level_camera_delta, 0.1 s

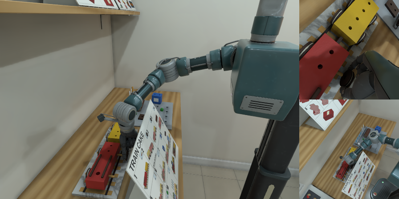R -91 569 623, 0 90 -44, 10 43 90, 26, tips 15 19 124, 15 74 125, 7 45 63, -10 43 56, -22 42 51. Base. Camera 615, 1 43 90, 100 -3 0

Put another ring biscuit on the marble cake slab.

R496499502500501501485t501511499i501489498m500499501r500500500l501499501 B500500500
